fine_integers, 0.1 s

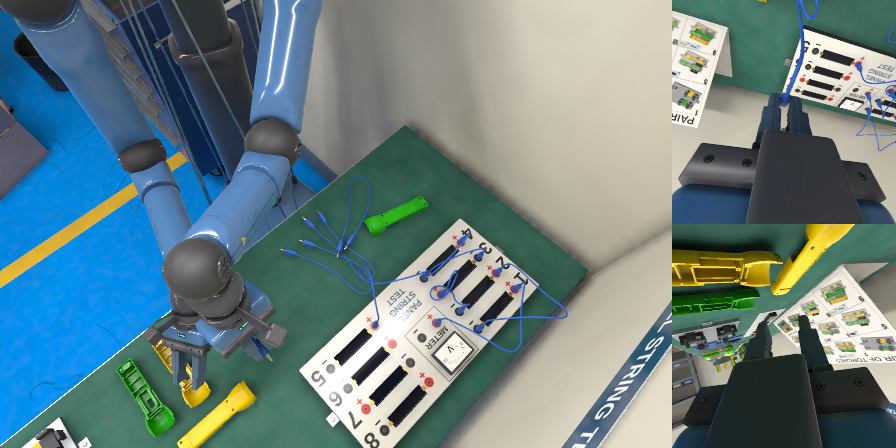R 628 -228 111, 71 -34 -62, 55 82 18, 34. L 660 -50 330, 28 10 -95, -46 88 -5, 12. Base. Camera 809 32 1011, -41 14 -90, 32 95 -1
62786,-22801,11110,7455,21090,-1220,3400,65954,-5023,33012,-6895,27518,365,1236,0,0,0

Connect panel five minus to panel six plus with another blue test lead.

63808,-24801,11825,7584,21019,-677,3400,67240,-6560,38289,-3902,27067,-122,35,1,-12,-1
